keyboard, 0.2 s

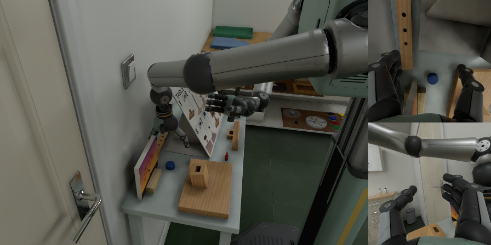R 121 451 802, -55 -43 -72, -81 5 59, 54, tips 0 -36 145, 23 35 147, 0 35 147, -23 35 147. L -55 662 876, 9 99 14, 97 -6 -22, 120, tips 0 70 145, 23 -68 146, 0 -68 146, -23 -68 146. Base. Camera 727, 0 54 84, 100 0 0

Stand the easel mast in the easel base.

R> x1 L> a2 f4 s1
